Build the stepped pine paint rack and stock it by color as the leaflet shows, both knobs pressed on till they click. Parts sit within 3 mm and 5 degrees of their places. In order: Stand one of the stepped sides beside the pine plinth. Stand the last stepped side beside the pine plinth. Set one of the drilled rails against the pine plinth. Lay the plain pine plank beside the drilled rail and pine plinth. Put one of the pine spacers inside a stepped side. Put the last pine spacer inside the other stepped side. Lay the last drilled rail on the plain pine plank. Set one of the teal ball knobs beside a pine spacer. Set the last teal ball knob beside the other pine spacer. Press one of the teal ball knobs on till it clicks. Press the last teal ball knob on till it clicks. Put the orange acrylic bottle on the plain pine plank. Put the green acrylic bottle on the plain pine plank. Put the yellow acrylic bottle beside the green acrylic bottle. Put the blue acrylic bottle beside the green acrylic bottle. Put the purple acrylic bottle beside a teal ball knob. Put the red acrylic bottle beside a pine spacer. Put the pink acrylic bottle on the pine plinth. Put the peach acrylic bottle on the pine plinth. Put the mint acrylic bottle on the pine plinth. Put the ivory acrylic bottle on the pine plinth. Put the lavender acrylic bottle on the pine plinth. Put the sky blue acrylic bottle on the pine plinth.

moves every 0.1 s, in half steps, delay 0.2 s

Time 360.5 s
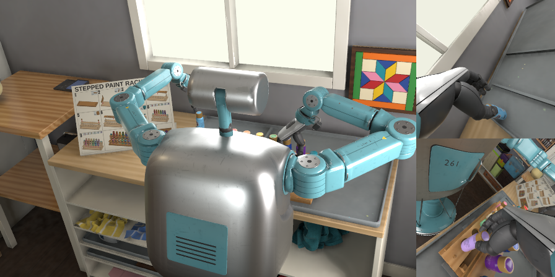C532 R546728575516598493404517523021t515529624i524564626m506565625e616688530 L464734687500600499418500442039t515480624i524426625m506426626e404692616

L497526508
Rt500510497i499495498 L498516501
hold
hold
hold
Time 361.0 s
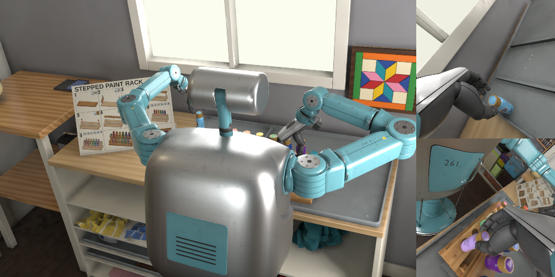C532 R546728575516598493404517523021t515529624i524564625m506565625e616688530 L461740693500600499419500442039t515480624i524426625m506426626e408694618

hold
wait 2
R497506499502500499500 L500514500
R495514498504500498500 L503528501t500497500i500502500m500503500
R494516501 L503534501t500494500i500504500m500505500
R493512503 L500528500i500504500m500505500
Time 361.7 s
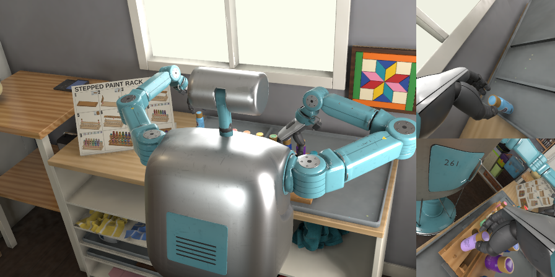C532 R546729574516598493404517523021t515529624i523564625m506565625e616689529 L461740693500600500419500441039t515480624i524426625m506426626e408695618

R495512502501500502500 L500516500t500495500i500504500m500506500
R498512501502500505500 Lt500496500i500504500m500506500
R507514497505500511500 Lt500496500i500504500m500506500
R513516494507500515500 L499500498t500499500i500504500m500506500
R515524493507500515500 Lt500501499i500504500m500500499
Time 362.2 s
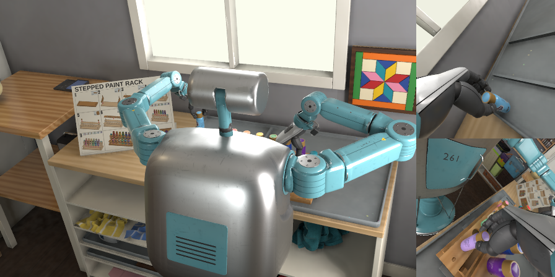C532 R545733575515599495404516524021t515529624i523564625m506565625e616691529 L461746693500600500419500441026t515473624i524432625m506434626e408697618

R513530494506500513500 Lt500501500i500504500
R511530495505500511500 Li499504500
R509526496504500509500t500508498i500496499m500496499 Lt500496500i499500500m500503500
R505516498t500503500i500499500m500499500 Lt501491498i499501499m500505499
Rt500499500i500501500m500501500 Lt501492498m500504499
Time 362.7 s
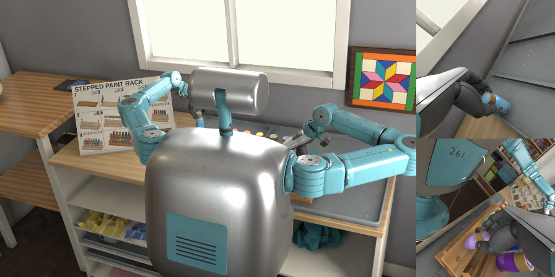C532 R548739574503600500403503524021t515529624i523564625m506565625e619697519 L461746693500600500419500441024t515475625i524437625m506435625e408697617

R500500500t500499500i500502500m500501500 Li500503499
Rt500498500i500502500m500502500
Rt500498500i500503500m500503500 Lm500504499
Rt500496500i500505500m500505500
hold
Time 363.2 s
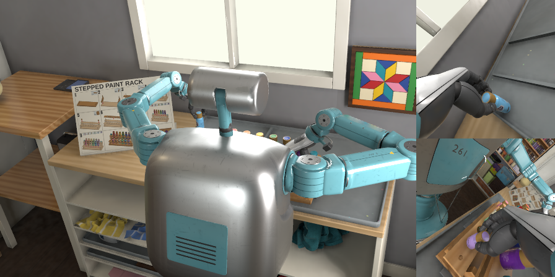C532 R548741573501600501403500524025t515526624i524566625m506567626e620699517 L461746693500600500419500441022t516473624i524436625m506436625e408697617

Ri500503500
R500490500t501499500 L501490502
R500472500i500501500m501500500e501482502 L501472502e503480501
R502456499500506500500t501496500i500503500m501503500 L506456493
R504450498500518500500i500503500 L514450476
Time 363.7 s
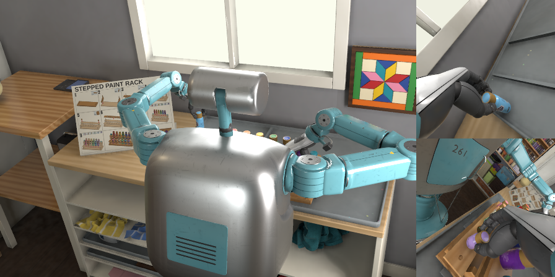C532 R548740573501600501403501524034t515523624i524571625m506572626e620698517 L461746693500600500419500441022t516473624i524436625m506436625e408697618

R512450497500528500500t500497500 L525448458500502500500t500492498
R523452498500532500500 L537442442t500491498i499504499m500505498
R539458498500534500500 L545438429501504502500t500490498m500506498
R553462500499536503500 L549436423499504503500
R566462501499536503500 L550438421498504501500
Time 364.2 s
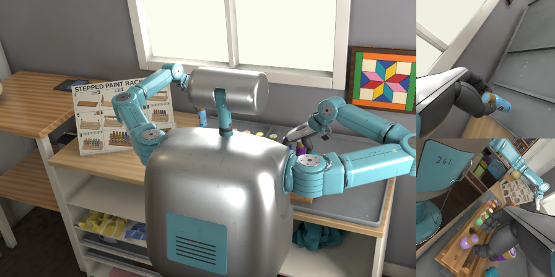C532 R551728573501600501409501541040t515519624i524574625m507575626e621692513 L466733685500600500418500442022t515473624i524436625m506436625e404691616

R580462503500536500500 L550440421498504501500e492470493
R589464504499536498500 L548442421499504503500e504468498
R596466505500536500500 L549444419499504503500e509470500
R595468506500536500500 L551446418501506502500e512472501
R587472507498536501500 L552448415501506502500e519466503
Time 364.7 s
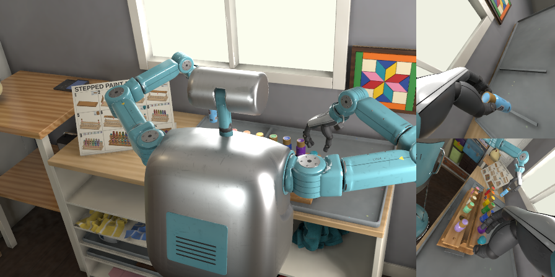C532 R569718574500600500427500568040t515519624i524574625m507575626e622689499 L479717665498600500417498445021t515473624i524436625m507437625e401683614

R571478507497534499500 L552450415499506503500
R551486506499530498500 L551452414499506503500
R528494503499522498500 L551460414499506503500
R512498503 L552462411499506503500
R503498501 L553466408499506503500
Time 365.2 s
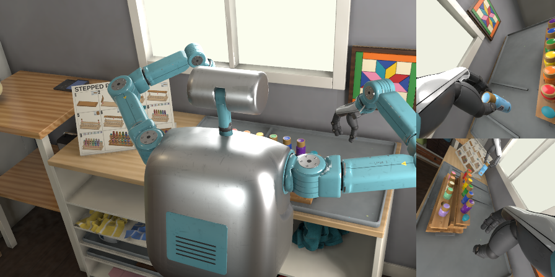C532 R590711575500600499451500587040t515519624i524574625m507575626e622688491 L493703642496600501414497449021t515473624i524436625m507437625e406675615

R500500500502500499500 L555470407499508503500e551456501
L555476407501508502500
L555484407502508504500
L556492405500508504500
L559500406500510504500
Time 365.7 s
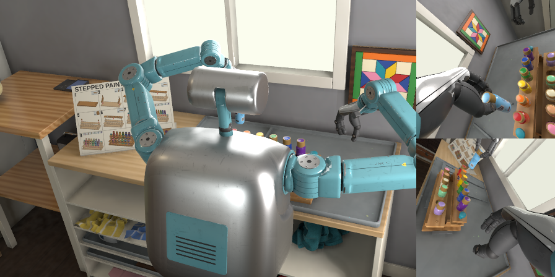C532 R591711576500600500456500590040t515519624i524574625m507575626e622688491 L507695618493600502411495454021t515473624i524436625m507437625e419665616

L558514408500510504500e578468489
L559526412502510504500
L558542419502510504500
L556558429500512504500
L553574441500512504500
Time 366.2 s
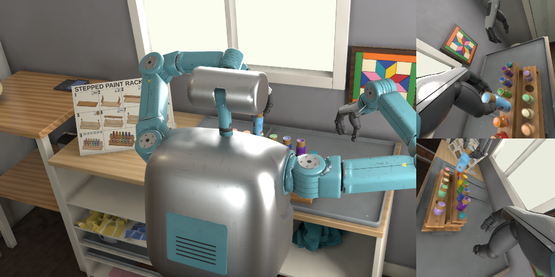C532 R591711576500600500456500590040t515519624i524574625m507575626e622688491 L522697594489599504408491462021t515473624i524436625m507437625e439656614

L549586452500510504500e577520490
L541586464502508504500
L529582476501506502500
L517568488500504500500
L505552496
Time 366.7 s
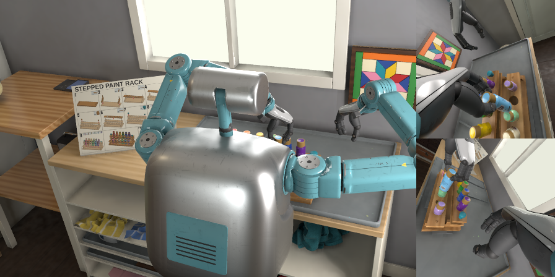C532 R591711576500600500456500590040t515519624i524574625m507575626e622688491 L536716579484599506405487470021t515472624i524436625m507437626e460660612

L502532499
Lt499491497i500503499m499506497
L500502500
hold
hold
